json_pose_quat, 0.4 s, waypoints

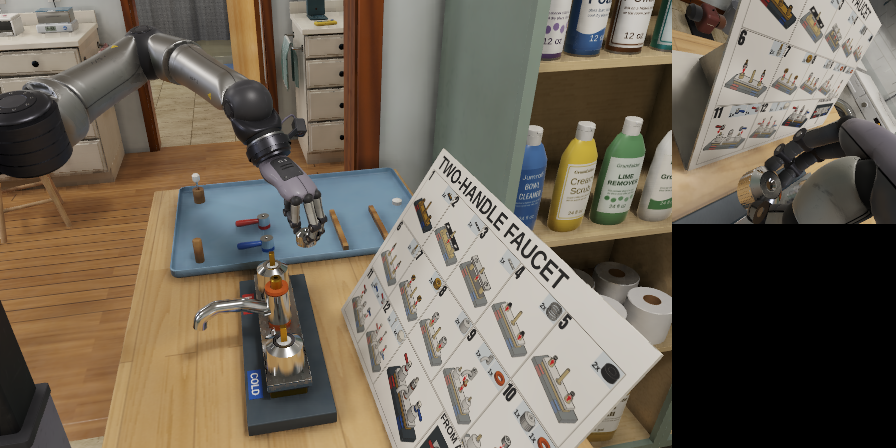R -34 -532 1027, -6 -3 -100, -88 -46 7, 22, tips 12 20 104, 21 56 105, 5 54 106, -8 35 48. Base. Camera -715 -450 1438, 85 -16 -50, -19 -98 -1
{"arm": {"position": [-0.034, -0.532, 1.027], "rotation": [0.029, 0.855, -0.517, -0.016], "gripper": 0.022, "thumb": [0.012, 0.020, 0.104], "index": [0.021, 0.056, 0.105], "middle": [0.005, 0.054, 0.106], "ring": [-0.008, 0.035, 0.048]}, "base": [0.000, 0.000, 0.000]}

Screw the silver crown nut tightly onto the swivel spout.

{"arm": {"position": [-0.111, -0.480, 1.033], "rotation": [0.029, 0.779, -0.626, -0.023], "gripper": 0.007, "thumb": [0.015, 0.039, 0.100], "index": [0.019, 0.046, 0.103], "middle": [0.004, 0.044, 0.102], "ring": [-0.008, 0.036, 0.047]}}
